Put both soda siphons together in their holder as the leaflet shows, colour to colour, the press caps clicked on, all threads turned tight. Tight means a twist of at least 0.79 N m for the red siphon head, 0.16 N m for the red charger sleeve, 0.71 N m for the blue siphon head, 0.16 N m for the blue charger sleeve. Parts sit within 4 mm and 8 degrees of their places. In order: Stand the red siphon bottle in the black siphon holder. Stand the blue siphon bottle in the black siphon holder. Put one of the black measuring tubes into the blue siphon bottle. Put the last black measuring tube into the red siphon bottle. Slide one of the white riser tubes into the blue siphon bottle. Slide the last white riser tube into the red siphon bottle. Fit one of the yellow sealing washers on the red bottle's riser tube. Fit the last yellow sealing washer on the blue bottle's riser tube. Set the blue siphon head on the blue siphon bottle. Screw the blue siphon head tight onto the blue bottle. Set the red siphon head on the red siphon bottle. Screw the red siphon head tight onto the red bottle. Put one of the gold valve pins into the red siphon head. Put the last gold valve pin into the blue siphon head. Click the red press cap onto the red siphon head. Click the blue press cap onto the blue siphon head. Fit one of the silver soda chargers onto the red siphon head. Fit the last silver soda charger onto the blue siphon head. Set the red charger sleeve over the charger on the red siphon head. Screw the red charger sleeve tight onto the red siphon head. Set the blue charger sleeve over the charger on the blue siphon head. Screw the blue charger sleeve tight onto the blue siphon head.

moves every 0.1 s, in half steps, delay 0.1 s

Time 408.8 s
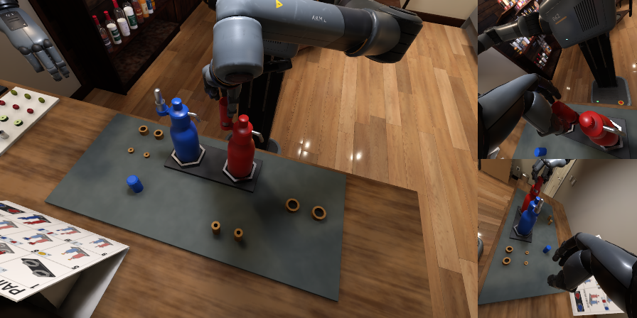C556 R388598384501600500568500426030t517524624i526570624m506570625r487540567e404551480 L497598358501600500544500410048t517486624i526421624m506421625r487460566e579562372

L502498501500404500500
L501500503501402503500e585470533
L499500502499402502500
L499500502499402502500
L499498502499404502500
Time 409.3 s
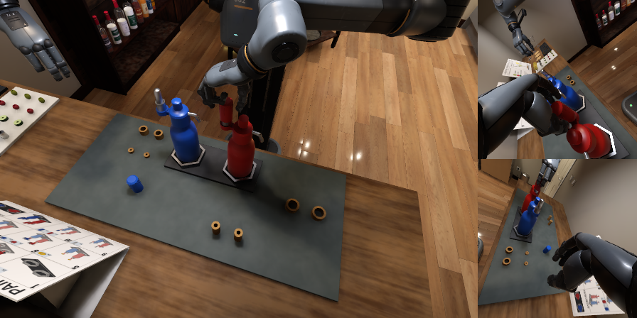C556 R388598384501600501568500427030t517524624i526570624m506570625r487540567e404551480 L497599358502600501598498479048t517486624i526421624m506421625r487460567e601554379

L499498502499408502500e526452535
L497500501499410502500
L497500501499410502500
L498500499499408502500
L498500499497404501500e460468499
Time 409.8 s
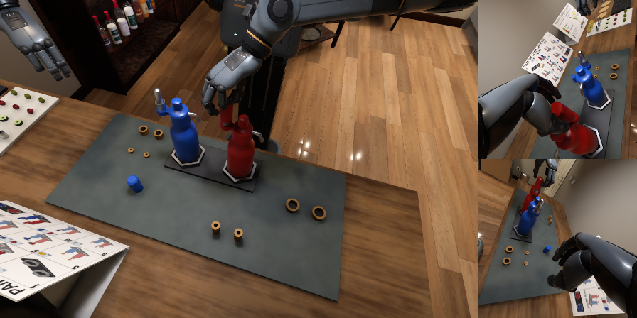C556 R388598384501600500568500427030t517524624i526570624m506570625r487540567e404551480 L497598358501600501579499561048t517486624i526421624m506421625r487460567e606543386

L498500499498402499500
L498498499498400499500
L499500497498400499500e411466497
L499500497498400499500
L501498498499400497500
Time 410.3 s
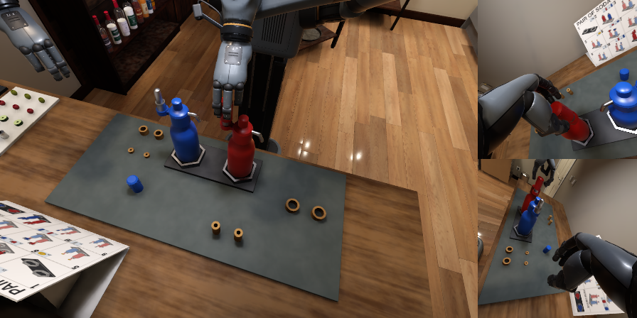C556 R388598384501600500568500426030t517524624i526570624m506570625r487540567e404551480 L497598357499600501500499600048t517486624i526421624m506421625r487460567e590535385

L501498498499400497500e403482506
L500500500499408497500
L502500501499416497500e421482519
L502500501499432497500e432470533
L502496501498448499500e442468539
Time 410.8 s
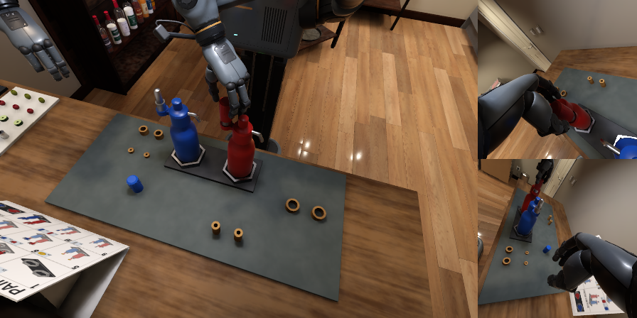C556 R388598384501600500568500426030t517524624i526570624m506570625r487540567e404551480 L497598357500600500425500566048t517486624i526421624m506421625r487460567e566530387

L502498501500468500500e464480528
hold
hold
hold
hold
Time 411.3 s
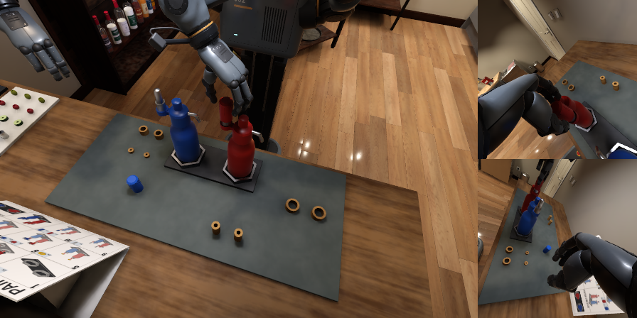C556 R388598384501600500568500427030t517524624i526570624m506570625r487540567e404551480 L497598357500600500413500550048t517486624i526421624m506421625r487460567e558526393

hold
Lt500496500i500504500m500504500
Lt500495500i500505500m500505500
Lt500495500m500505500
Lt500496500i500504500m500505500
